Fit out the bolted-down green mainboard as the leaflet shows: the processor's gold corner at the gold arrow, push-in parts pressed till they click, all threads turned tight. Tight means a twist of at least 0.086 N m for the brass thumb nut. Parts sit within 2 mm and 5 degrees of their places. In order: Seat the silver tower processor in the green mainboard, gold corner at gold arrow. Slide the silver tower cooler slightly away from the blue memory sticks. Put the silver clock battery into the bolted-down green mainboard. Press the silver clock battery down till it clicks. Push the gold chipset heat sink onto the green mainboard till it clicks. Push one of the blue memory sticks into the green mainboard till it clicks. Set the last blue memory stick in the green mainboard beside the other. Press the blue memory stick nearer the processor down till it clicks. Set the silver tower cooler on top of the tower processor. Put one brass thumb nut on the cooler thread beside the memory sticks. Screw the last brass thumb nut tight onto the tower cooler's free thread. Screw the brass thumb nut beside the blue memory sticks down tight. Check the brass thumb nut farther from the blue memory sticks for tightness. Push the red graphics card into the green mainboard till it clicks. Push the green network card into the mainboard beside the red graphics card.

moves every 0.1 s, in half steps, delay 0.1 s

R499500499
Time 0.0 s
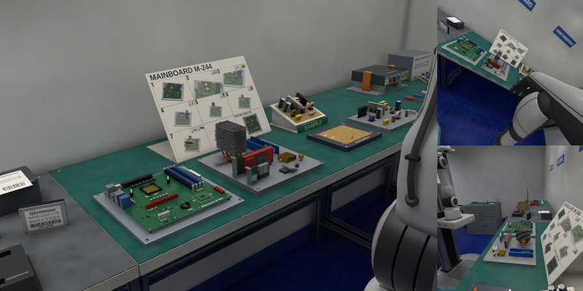C522 R623555447499600500452500588136t521485675i530648677m506649678r482650673l460647646e567485351

B503499500
B511495500
B523490500
R498500507 B534486500
B543482500
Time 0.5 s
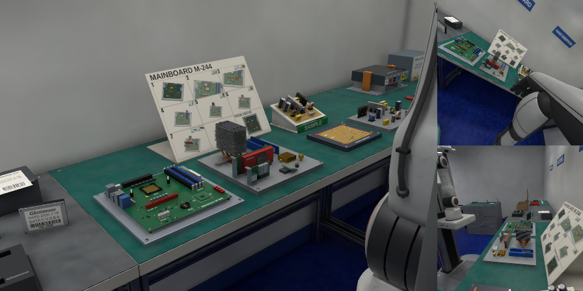C522 R622555456499600501452499588136t521484675i530648677m506649678r482650673l460647646e565485361

B550479501
B555477501
B559476500
B560475500
B558476501
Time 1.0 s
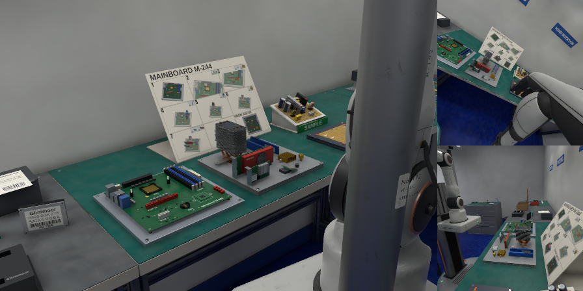C522 R618555485499600500452499588136t521484675i530648677m506649678r482650673l460647646e563485386

B554477501
B547480500
B541483500
B531488500
B521492500
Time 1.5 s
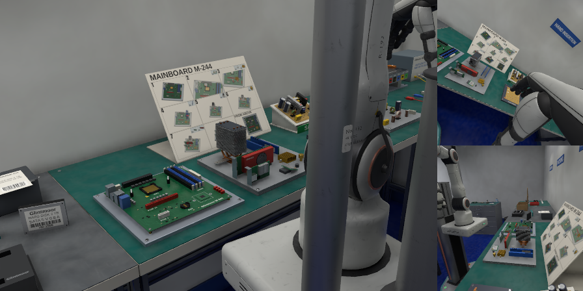C522 R615555516499600500452500588136t521484675i530648677m506649678r482650673l460647646e559485420

B509496500
hold
hold
hold
hold
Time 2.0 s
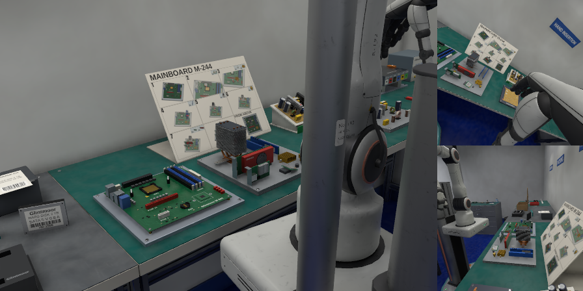C522 R615555518499600500452500588136t521484675i530648677m506649678r482650673l460647646e559485422

hold
R499506499e500506500
R499518499e500520500
R499534499e500534500
R499546501e500540500
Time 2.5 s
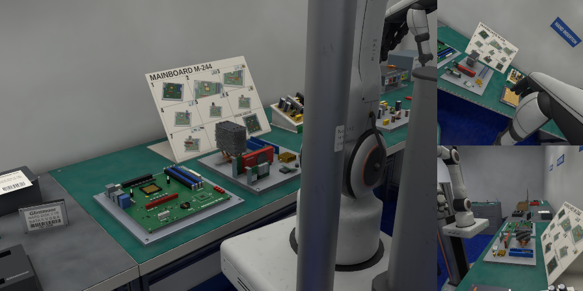C522 R615559518499600500452500588136t521484675i530648677m506649678r482650673l460647646e559489422

R499552501e501542501
R499544499e500540500
R499538499e500540500
R499536499e500540500
R500540500e500542500
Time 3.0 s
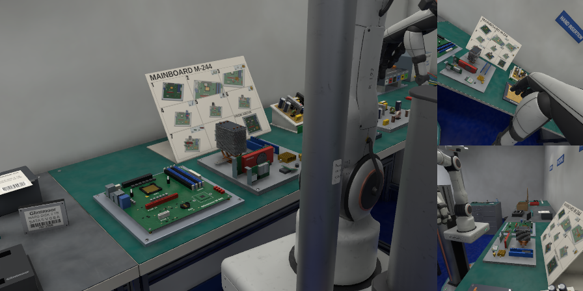C522 R615571518499600500452500588136t521484675i530648677m506649678r482650673l460647646e559500422

R500540500e500542500
R500536500e500542500
R499528499e499542499
R499514499e499526499
hold
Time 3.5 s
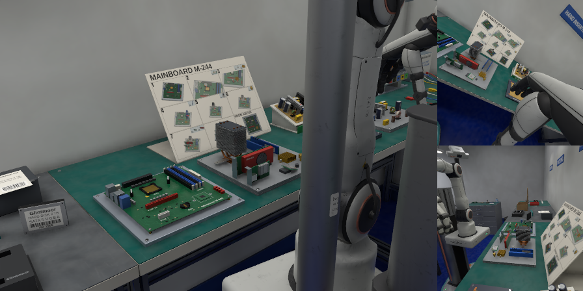C522 R615580518499600500452500588136t521484675i530648677m506649678r482650673l460647646e559511422

hold
hold
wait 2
Ri499500500m500495500
Ri496500500m500466495r500478502l501493503
Ri494500500m501428470r501439488l503462509
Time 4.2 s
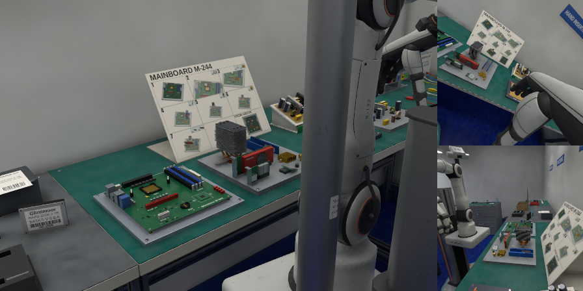C522 R615580518499600500452500588136t521485675i528648677m506637677r482644674l461645647e559510422

Ri493500499m502428443r503413448l509419487
Rm503457441r503436426l509419447
Rm502485465r502475440l505454435
Rm501496488r501498473l502492456
Rm500498492l500502484
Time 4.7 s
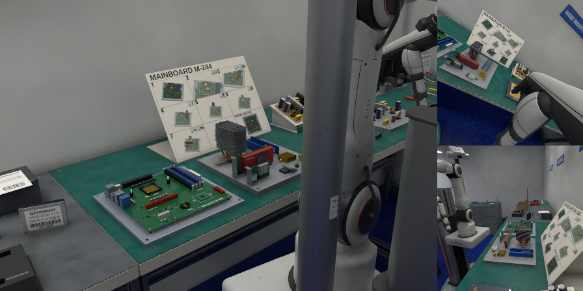C522 R615580518499600500452500588097t521484675i522643678m509563611r485557597l469554590e559510422

R497500500t500501500i499500500m500499494r500500497l501502494
R489506502499500501500t500507501i500494500
R477510505499498501500t500512501i500490500
R469516507497496503500t500515501i500489500
R461518508497496506500t500513500i500490499
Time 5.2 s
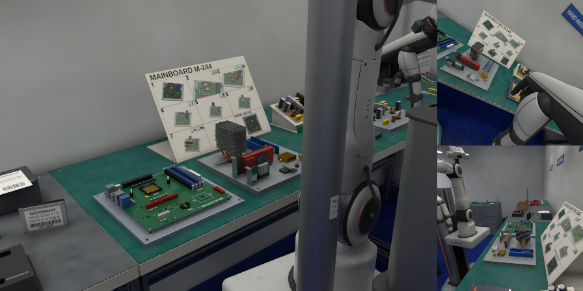C522 R610582519498600499451500587079t522497677i521633678m509562605r486557594l470556584e558510422

R457522509497498506500t500513500i500489500
R451526509497496506500t500513500i500489500
R447526510495496507500t500512500i500487499
R446526512495496507500t500511500i500488495
R446526512497496506500t500509496i501488486
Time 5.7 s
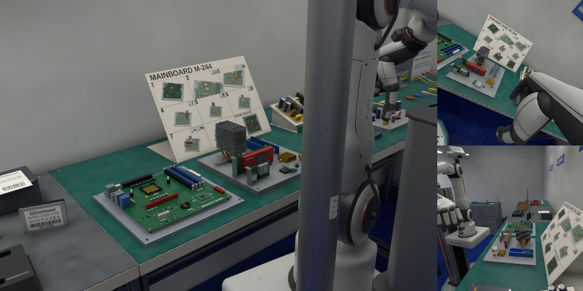C522 R597589521493600494448501585049t522517677i521612676m509562605r486557594l470556584e557510422

R447526510497496506500t500509489i502488480
R447526510498496507500t501510483i502490485
R447528510497496508500t500505488i501497493
R449528512497496508500t500504491i500497499
R449526512495496507500t501505494
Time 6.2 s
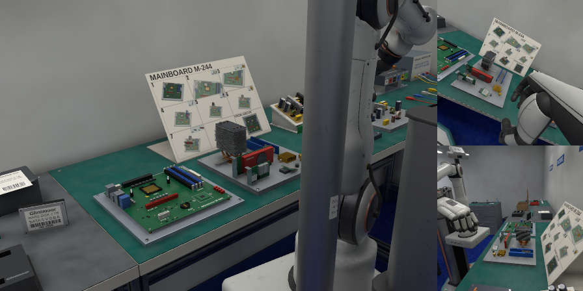C522 R582597524487599490444501583029t522530659i524599656m509562605r486557594l470556584e557510423

R446526512497496506500t501504495i500497500
R446528512498496507500t501503498
R447528510498496507500t500502499
R447528510497496508500t500502500
R447526510497496508500t500503500
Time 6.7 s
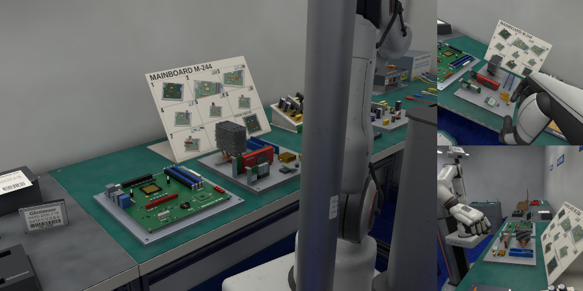C522 R567604527482597485441502580023t523535655i524597657m509561605r486557594l470556584e558510426

R449526512498496507500t501502500
R450528511498498507500
R451530509498498507500
R460536507498498507500
R470540506500498506500
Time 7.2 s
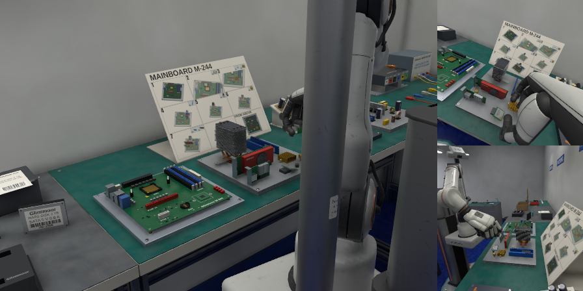C522 R554612530477596481438501579021t524537655i524597657m509561605r486557594l470556584e559511430

R480542502
R490540501501500501500
R494536500
R499532499
R500526500
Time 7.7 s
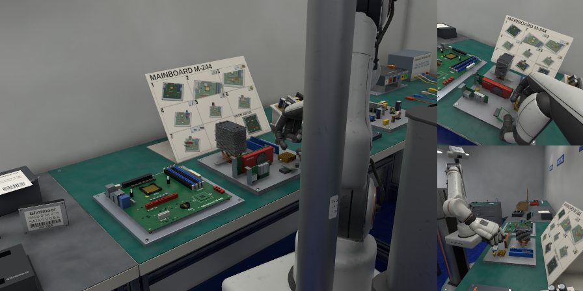C522 R550624530475595480437500578021t524537655i524597657m509561605r486557594l470556584e561512436

R500520500
R499510499
R500502497
hold
hold
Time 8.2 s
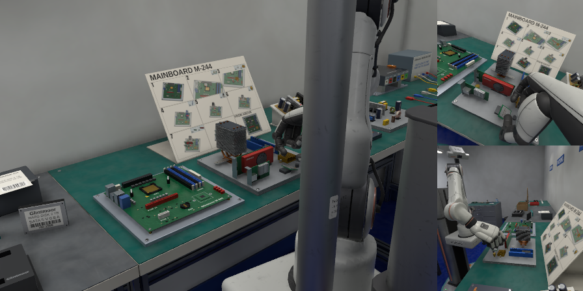C522 R551627530475595481438500578021t524537655i524597657m509561605r486557594l470556584e561512438

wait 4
R500498497
hold
hold
hold
R500514497
R500530497
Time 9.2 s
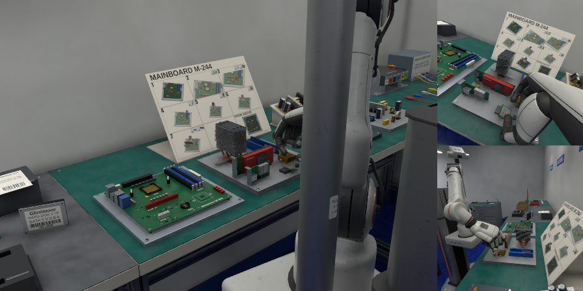C522 R551628530475595481438500578021t524537655i524597657m509561605r486557594l470556584e562513438

R500534497499500501500
R501526499
R501518499
R500510500
R500504500
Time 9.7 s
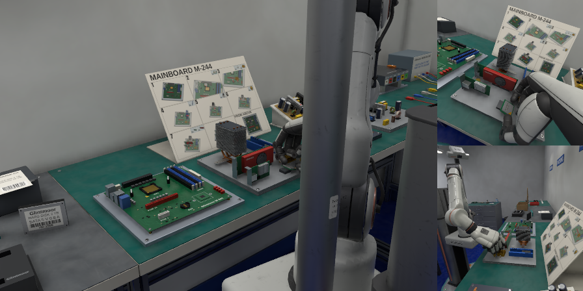C522 R551634530475595480438500578021t524537655i524597657m509561605r486557594l470556584e563514442

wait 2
Rt500502500i500497500
Rt500504500i500495500
Rt500504500
Rt500503500i500495500
Rt500498500i500499500
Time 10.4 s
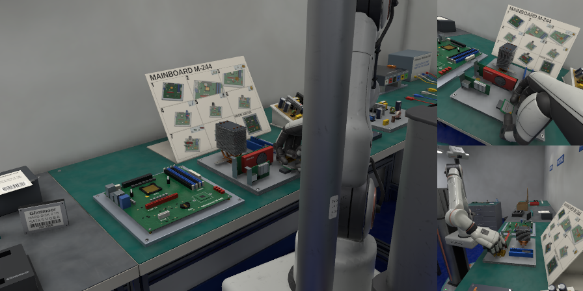C522 R551634530475595480438500578016t524540655i524592657m509561605r486557594l470556584e563514442

Rt500500499i500497499m500500499r500500499l500500499
R500500497t500502498i501496498m500500495r500500496l501500496
Rt501504499i501495498
Rm500500495r500500496l501501496
Rm500500496r500500496l501501496
Rt500504499m500500496r500501496
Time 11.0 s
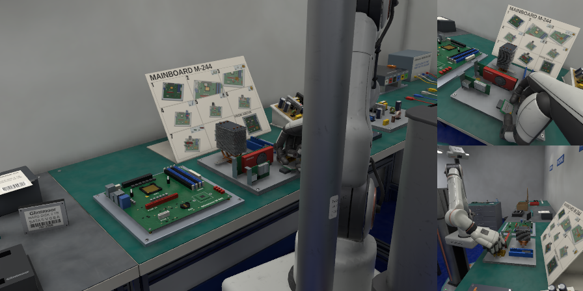C522 R551634530475595480438500578016t524539655i525591656m509561599r486557589l470556580e563514442

R499496499m500500496r500501496l500501497
R499474499501502499500m500500496r500501497l500501497
R497452497500506497500
R495452491502524490500m500501497r500502498l500501498
R491466487504542483500
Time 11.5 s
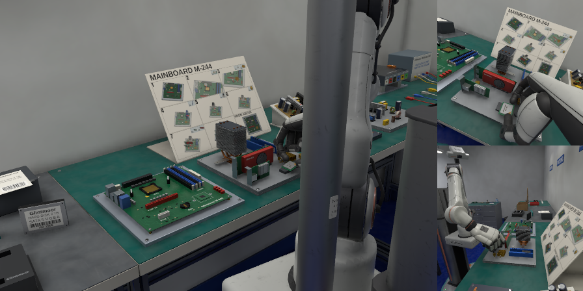C522 R551628530476595482441501581016t524539655i525591656m509562593r486558584l470558575e560511433

R487482482507550480500
R486498485508552482500m500501500r499502499
R489508485508548485500
R491512487508540488500
R493520493506524492500
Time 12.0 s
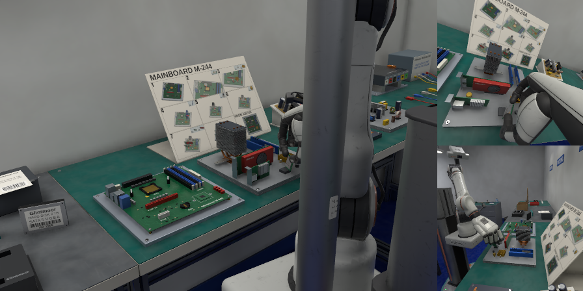C522 R548626526485599495483502598017t524539655i525591656m509563592r485560582l469559574e553510409

R497530497504510496500
R500522500
Rt500504499i500497499
R500500500i500498500
Rt500500501i500500502m500499514r500497512l501497511
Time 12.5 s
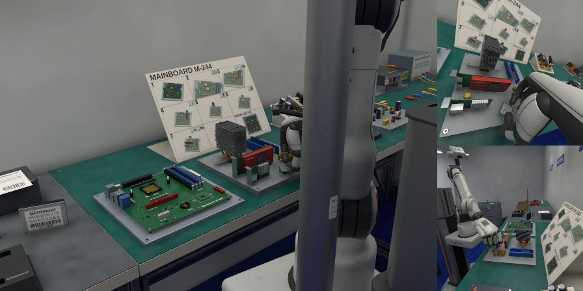C522 R548631526487599499490500600010t524543654i525587655m509563592r485560582l469559574e553510409

Rt500503501i500497502
R500500500500502500500t500504501i500496501l501498508
Rt500505500i500495500
Rt500504500i501494500
Rt500504500i501495500
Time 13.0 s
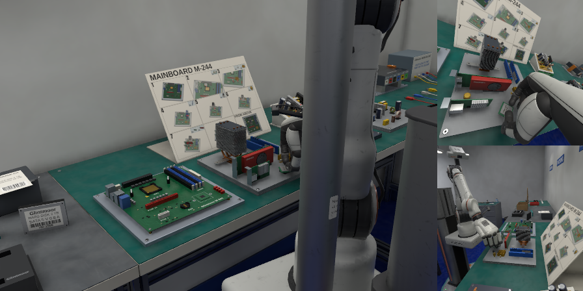C522 R548631526487599499491500600003t524548655i525583657m509562605r486557594l470555585e553510409

Rt500503500i501494500
Rt500504500i500494500
Rt500504500
R500494500t500499500i499507499
R500470500500502500500t500491500i498514499
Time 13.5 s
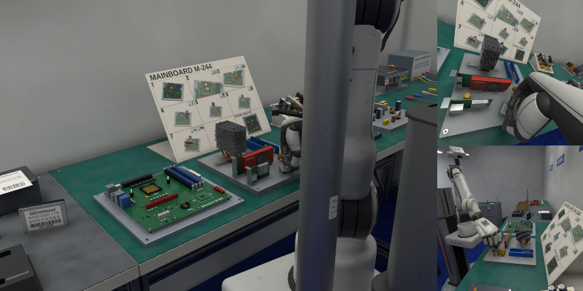C522 R548631526487599499491500600000t524553655i526575657m509562605r486557594l470555585e553510409

R500450500500506500500t500485501i498518499
R500458497499516499500t499486502i498514500
R500478497496524498500t499492501
R500484500497526497500t500497499
R500486500497526497500
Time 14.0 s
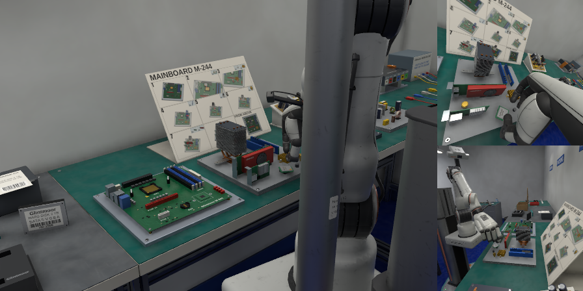C522 R548622526488599499505501600021t523537656i524596657m509562606r486557594l470555585e553512401

R499490499499528499500
R499494499499528499500
R499496499497528497500
R499496499497530497500
R497496500497536497500
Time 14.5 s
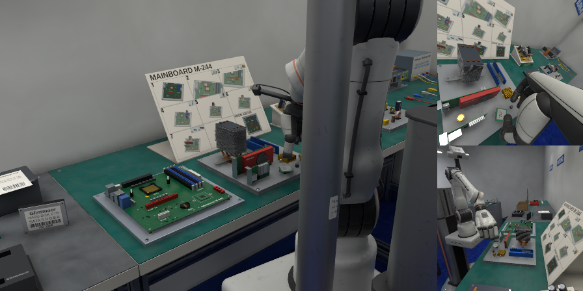C522 R548620525489599501531503595021t524537655i524597657m509562606r486557594l470555585e556512399

R499496499497544497500
R499494499497550497500
R499494499499554496500
R499494499497558497500
R497496497497562497500
